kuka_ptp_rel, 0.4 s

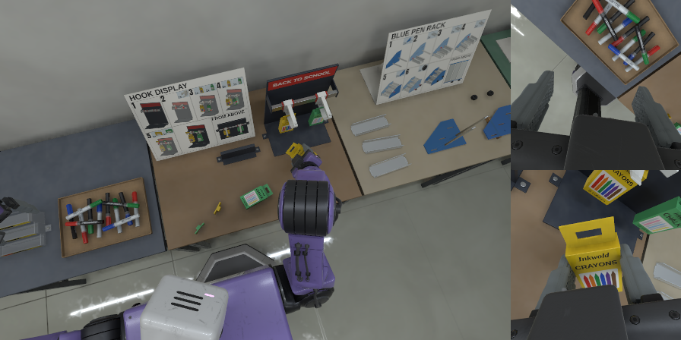R joints 156 -3 -25 141 -39 37 -34, 450 -385 984, 68 -15 -71, 43 -71 56, 52. L joints 171 78 36 103 -13 -146 115, 402 439 1181, 0 0 -100, 57 -82 0, 94. Torso joints 767. Base. Camera 154 -134 1919, 29 -8 -95, -27 -96 0

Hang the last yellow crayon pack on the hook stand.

R: PTP_REL {A1 -4.96, A2 21.40, A3 -0.36, A4 -2.21, A5 -9.60, A6 26.05, A7 1.50}
R: GRIP(42.6)
L: PTP_REL {A1 0.08, A2 0.10, A3 -0.05, A4 -0.01, A5 0.03, A6 -0.12, A7 0.04}
